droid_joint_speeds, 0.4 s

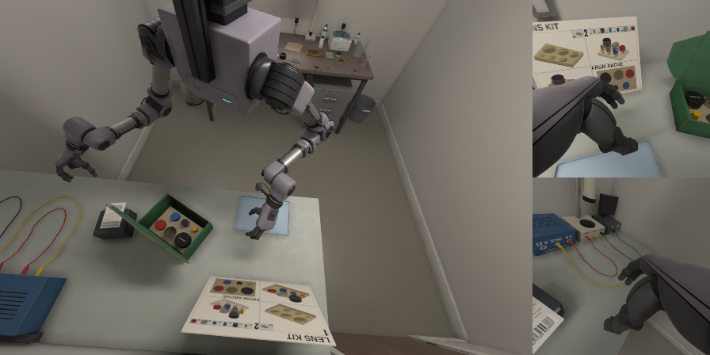R joints -1 25 109 3 -74 60, 492 -427 189, 19 18 -97, 69 -72 0, 75, tips 15 2 124, 25 92 125, 5 92 125, -11 40 66, -27 38 59. L joints -43 21 135 10 -46 57, 297 278 156, 20 -49 -85, -88 -47 7, 70, tips 15 -4 124, 24 -89 125, 5 -90 125, -11 -40 66, -27 -38 60. Torso joints 739. Base. Camera 507 406 938, -48 -20 -86, -49 87 7

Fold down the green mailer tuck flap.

[0.01, -0.01, -0.01, 0.00, 0.00, -0.01, 0.22, 0.000, 0.000, 0.000, 0.000, 0.000, 0.000, 0.000, 0.000, 0.000, 0.000, 0.000, 0.000, 0.000, 0.000, 0.000, 0.01, -0.01, 0.00, 0.00, -0.01, -0.01, 0.28, 0.000, 0.000, 0.000, 0.000, 0.000, 0.000, 0.000, 0.000, 0.000, 0.000, 0.000, 0.000, 0.000, 0.000, 0.000, 0.000, 0.060, -0.010, -0.098]
